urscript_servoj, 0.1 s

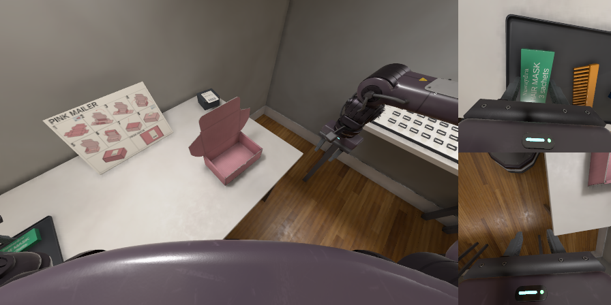R joints 119 63 -127 99 -77 11 -4, 467 -367 209, 0 0 -100, 80 61 0, 50. L joints 43 83 -109 34 -35 44 23, 167 796 25, 0 0 -100, -69 -73 0, 57. Torso joints 768. Base. Head 0 54. Camera 127 2 689, 58 0 -81, 0 -100 0
servoj([2.0781, 1.0958, -2.2206, 1.7360, -1.3476, 0.1899, -0.0638]) # right
rq_move(139) # right
servoj([0.7590, 1.4431, -1.9022, 0.5976, -0.6181, 0.7725, 0.4020]) # left
rq_move(122) # left
set_torso([0.768])
set_base([0.000, 0.000, 0.0000])
set_head([0.0003, 0.9481])

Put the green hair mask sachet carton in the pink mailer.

servoj([2.0788, 1.0988, -2.2211, 1.7369, -1.3475, 0.1891, -0.0654]) # right
servoj([0.9218, 1.5349, -1.8877, 0.6840, -0.8098, 0.6695, 0.2482]) # left
rq_move(129) # left
set_base([0.000, 0.000, -0.0001])
